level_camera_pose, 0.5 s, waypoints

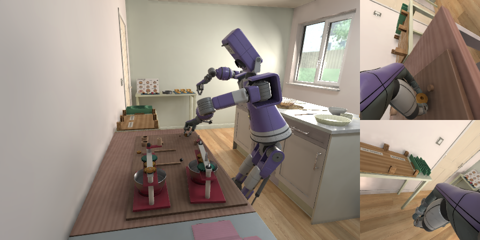R 188 268 1833, 0 100 0, -81 0 58, 0, tips 15 42 124, 23 51 126, 6 51 125, -10 41 60. L 51 513 1395, -44 82 -36, 64 0 -77, 9, tips 15 -31 124, 15 -66 125, 6 -43 65, -10 -42 57. Base. Camera 542, 0 28 96, 100 0 0
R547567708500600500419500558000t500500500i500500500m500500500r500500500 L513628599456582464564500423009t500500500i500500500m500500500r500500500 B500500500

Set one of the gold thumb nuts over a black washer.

Rt500504499i499498499m500498500 L512628598482598487564501423000t501490497i502511497m500498498r500499499 B500500499
